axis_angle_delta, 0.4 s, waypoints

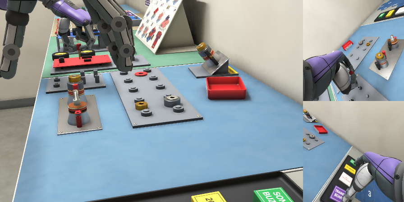R 450 -316 210, 0 0 -100, 100 0 0, 96, tips 15 -12 123, 21 106 124, 4 106 125, -13 107 122. L 479 266 96, 0 -1 -100, -90 43 0, 0, tips 17 -35 106, 19 -55 107, 6 -45 63, -10 -43 55. Base. Camera 457 -708 302, 20 92 -34, 97 -22 -4

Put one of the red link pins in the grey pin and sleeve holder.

right position: 0.0 0.0 0.0; rotation: -0.94 0.32 -0.14 0.1
left position: 0.2 3.0 -4.0; rotation: 0.99 0.10 0.07 0.3; gripper: 0.0; thumb: 0.2 -0.9 -0.4; index: 0.2 0.9 -0.6; middle: 0.0 0.0 0.0; ring: 0.0 0.0 0.0
base: 0.0 0.0 0.0
